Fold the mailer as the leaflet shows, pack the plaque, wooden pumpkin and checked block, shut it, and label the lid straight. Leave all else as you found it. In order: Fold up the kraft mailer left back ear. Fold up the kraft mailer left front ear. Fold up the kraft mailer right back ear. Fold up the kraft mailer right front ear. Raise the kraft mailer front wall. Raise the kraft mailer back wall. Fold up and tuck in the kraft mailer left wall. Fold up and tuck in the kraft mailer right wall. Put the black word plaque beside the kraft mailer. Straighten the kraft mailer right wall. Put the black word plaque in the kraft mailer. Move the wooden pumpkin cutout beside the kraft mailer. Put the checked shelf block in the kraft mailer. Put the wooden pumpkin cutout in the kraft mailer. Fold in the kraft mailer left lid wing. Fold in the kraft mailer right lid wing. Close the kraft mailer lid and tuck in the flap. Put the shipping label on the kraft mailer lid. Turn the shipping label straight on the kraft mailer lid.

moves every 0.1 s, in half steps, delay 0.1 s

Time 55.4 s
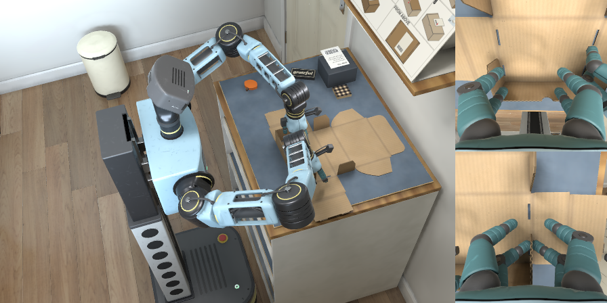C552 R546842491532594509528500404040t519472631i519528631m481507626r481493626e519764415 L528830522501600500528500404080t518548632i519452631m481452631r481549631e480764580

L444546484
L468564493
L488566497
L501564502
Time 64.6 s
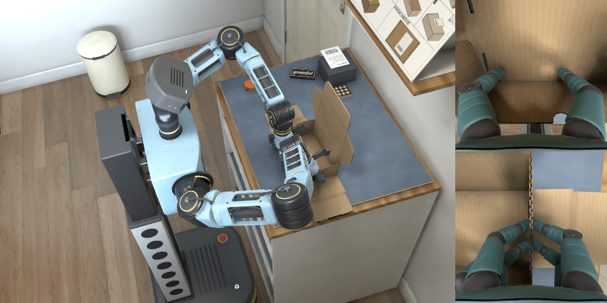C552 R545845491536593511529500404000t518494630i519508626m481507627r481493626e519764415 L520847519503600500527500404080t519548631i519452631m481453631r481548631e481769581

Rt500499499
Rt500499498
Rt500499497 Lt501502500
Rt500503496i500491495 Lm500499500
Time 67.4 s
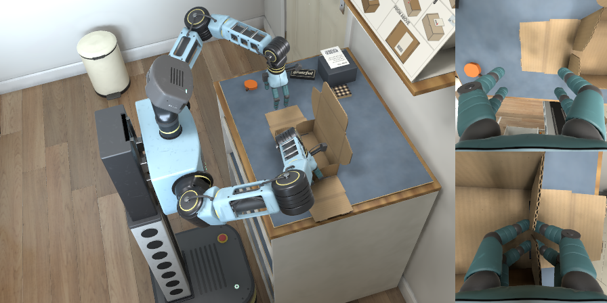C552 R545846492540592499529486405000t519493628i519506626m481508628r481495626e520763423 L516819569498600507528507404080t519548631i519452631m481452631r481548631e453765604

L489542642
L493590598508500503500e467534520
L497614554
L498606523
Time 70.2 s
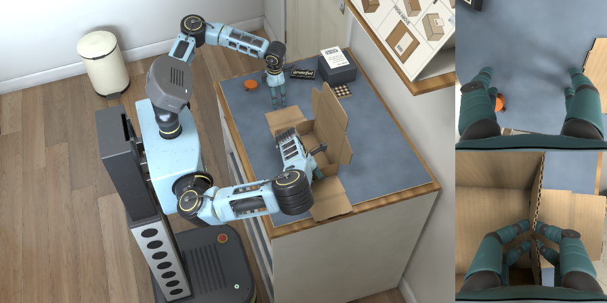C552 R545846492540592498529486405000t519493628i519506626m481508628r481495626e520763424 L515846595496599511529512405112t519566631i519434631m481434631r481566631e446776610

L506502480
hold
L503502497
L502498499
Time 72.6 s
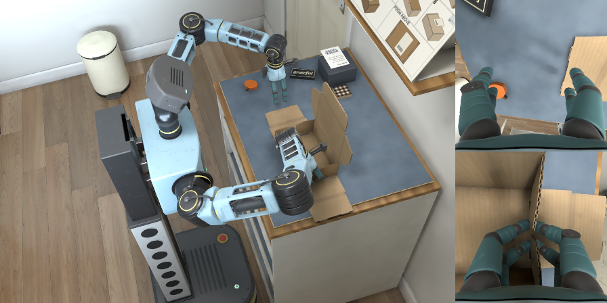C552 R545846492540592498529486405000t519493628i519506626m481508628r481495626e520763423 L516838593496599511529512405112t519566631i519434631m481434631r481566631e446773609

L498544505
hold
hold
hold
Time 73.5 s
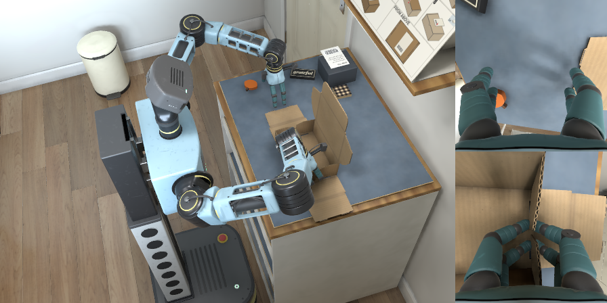C552 R545846492540592498529486405000t519493628i519506626m481508628r481495626e520763423 L516842595497599511528512405112t519566631i519434631m481434631r481566631e445776610

L501532497
L501532497
L501524497
L501514497
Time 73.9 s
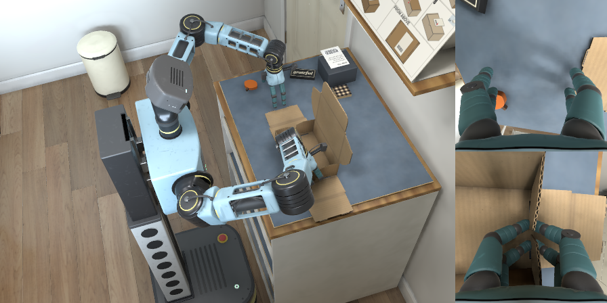C552 R545846492540592498529486405000t519493628i519506626m481508628r481495626e520763424 L515845595497599512528512405112t519566631i519434631m481434631r481566631e446776610

L503506488
L506502480
L506502480
Lt500500501
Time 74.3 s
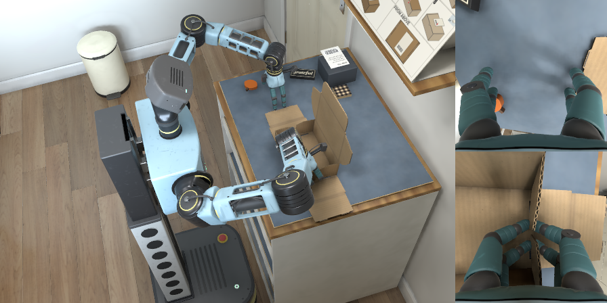C552 R545846492540592498529486405000t519493628i519506626m481508628r481495626e520763424 L516846594497599512528512405112t519566631i519434631m481434631r481566631e446776609

L503502497
L502498499
L502488499
L503474497
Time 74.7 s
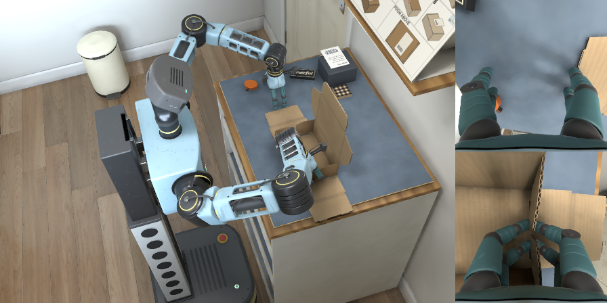C552 R545846492540592498529486405000t519493628i519506626m481508628r481495626e520763424 L516846593497599512528512405112t519565632i519434631m481434631r481565631e447776609

L503460492t500501499
L503452488
L507450481
L508452474t500502499
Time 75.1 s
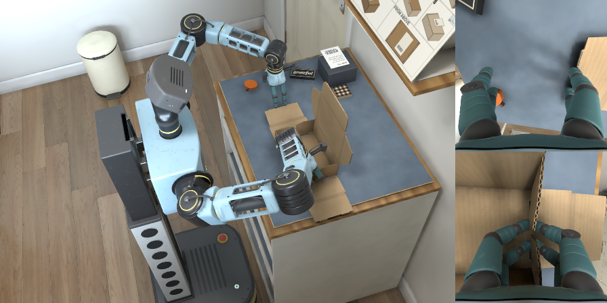C552 R545846492540592498529486405000t519493628i519506626m481508628r481495626e520763423 L516841593497599512528512405112t519565632i519434631m481434631r481565631e447775609

L511454466
L512458459t500504498r500504499
L515462451t500505498e524476485
L517468446t500506498r500506498
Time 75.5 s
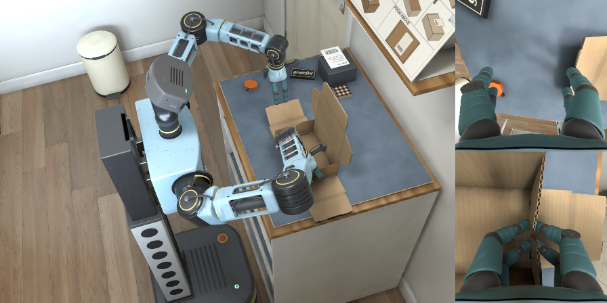C552 R545846492540592498529486405000t519493628i519506626m481508628r481495626e520763423 L517833589497599512528513405112t519563632i519434631m481434631r481562632e448772608

hold
L506492484t500499500r500501499
L497506512t500498501r500499500
L491516533
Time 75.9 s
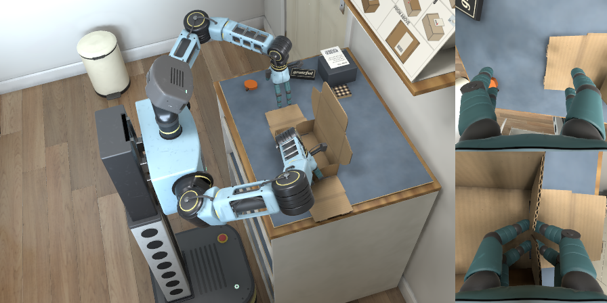C552 R545846492540592498529486405000t519493628i519506626m481508628r481495626e520763424 L519829583497599512528513405112t519568630i519434631m481434631r481567631e452769606

L486520546
L486524551
L487538548
L490556540
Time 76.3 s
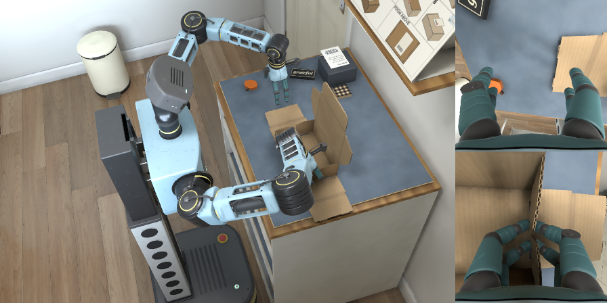C552 R545846492540592498529486405000t519493628i519506626m481508628r481495626e520763424 L517832589497599512528512405112t519566631i519434631m481434631r481566631e448771608

L493566528
L496562515
L498544505
hold
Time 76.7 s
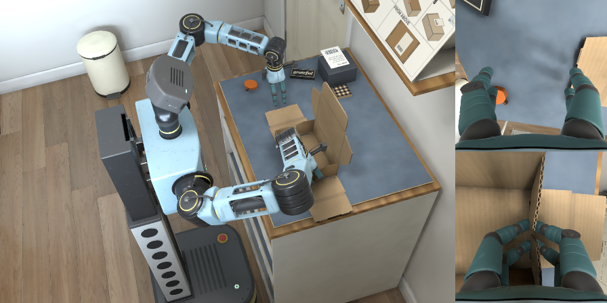C552 R545846492540592498529486405000t519493628i519506626m481508628r481495626e520763423 L516842595497599512528512405112t519566631i519434631m481434631r481566631e446775610

hold
hold
hold
L499478498
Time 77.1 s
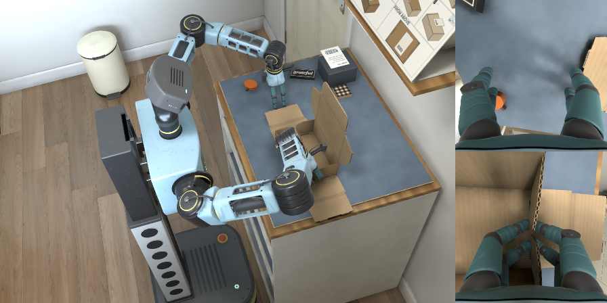C552 R545846492540592498529486405000t519493628i519506626m481508628r481495626e520763423 L515845595497599512528512405112t519566631i519434631m481434631r481566631e446776610

L499464498498500501500
L499480498e496490500
L499514498e502498499
L501532497
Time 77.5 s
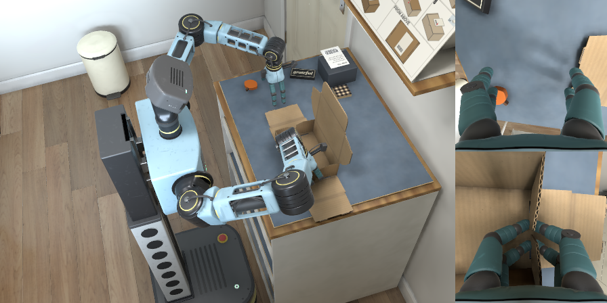C552 R545846492540592498529486405000t519493628i519506626m481508628r481495626e520763423 L515841595497599511528512405112t519566631i519434631m481434631r481566631e445775610

L501532497
L502522499
L502514499
L504508489
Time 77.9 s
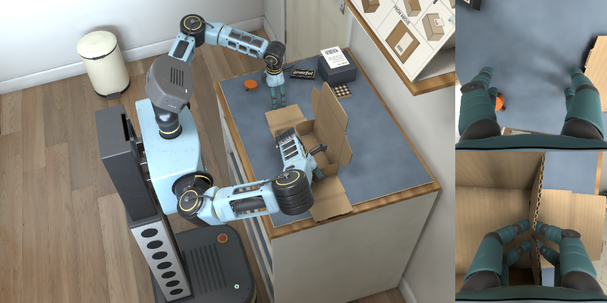C552 R545846492540592498529486405000t519493628i519506626m481508628r481495626e520763424 L515846595496599511528512405112t519566631i519434631m481434631r481566631e446776610

L506504480
L506502480
hold
L502500495
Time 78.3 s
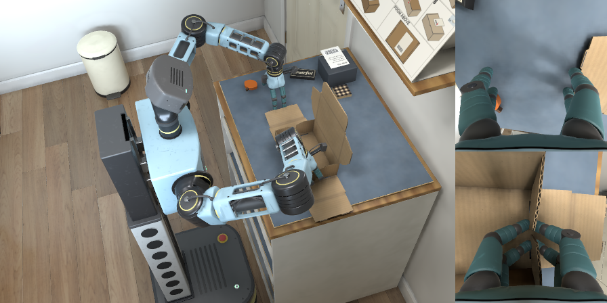C552 R545846492540592498529486405000t519493628i519506626m481508628r481495626e520763424 L516846593497599511528512405112t519565632i519434631m481434631r481563632e447776609

L501498497t500502499r500504499
L501486497r500505498
L502472495t500503498r500505498
L503460492r500505498
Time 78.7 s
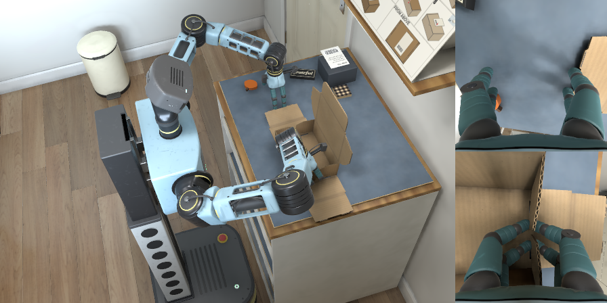C552 R545846492540592498529486405000t519493628i519506626m481508628r481495626e520763423 L516845593497599511528511405112t518565632i519434631m481434631r481564632e447776609

L505454487r500505498
L506452480t500503499
L507450472
L510452465r500505498
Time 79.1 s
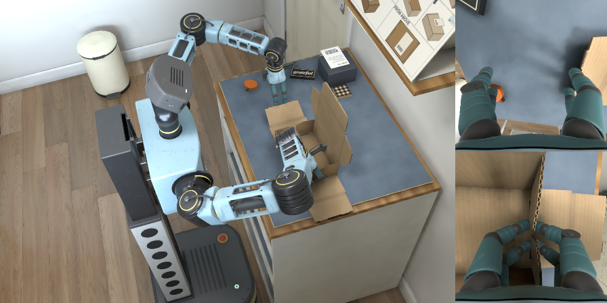C552 R545846492540592498529486405000t519493628i519506626m481508628r481495626e520763423 L516838592497599511528512405112t518565631i519434631m481434631r481565631e447774609

L512456459
L515462451
L515468447
L512480459e520480486
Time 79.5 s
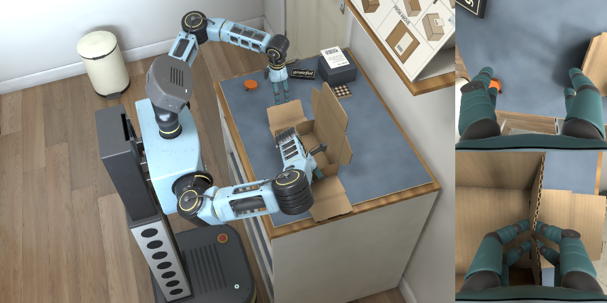C552 R545846492540592498529486405000t519493628i519506626m481508628r481495626e520763423 L518831586497599511528512405112t518566631i519434631m481434631r481566631e449771608

L506492480e510488493
L498506510
L491516533t500501500
L486520546
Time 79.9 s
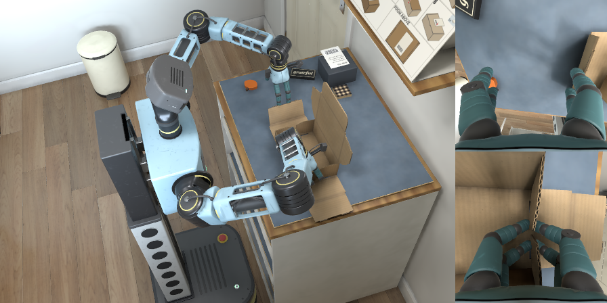C552 R545846492540592498529486405000t519493628i519506626m481508628r481495626e520763424 L519830583497599511528512405112t518568630i519434631m481434631r481568630e451769606

L486524551r500502499
L487538548t500498501r500501500
L490556540
L492564526r500499500
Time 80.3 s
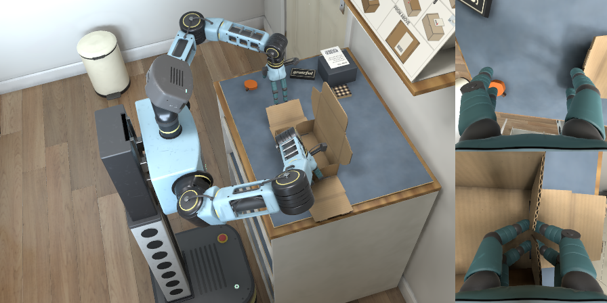C552 R545846492540592498529486405000t519493628i519506626m481508628r481495626e520763424 L516835592497599511528511405112t518567631i519434631m481434631r481569630e447772609

L495562513r500498501
L498544505r500497501
hold
hold
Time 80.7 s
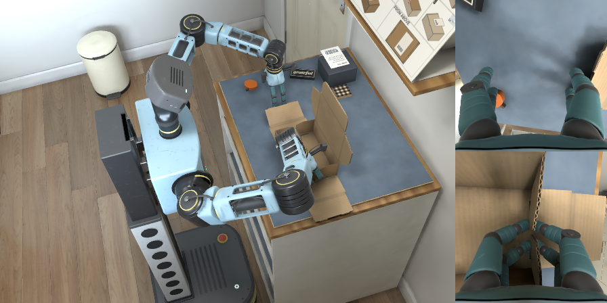C552 R545846492540592498529486405000t519493628i519506626m481508628r481495626e520763424 L515844594496599511528512405112t518566631i519434631m481434631r481567631e446776610

hold
hold
L499508483497498499500
L495514465495498498500
L494516445495498498500
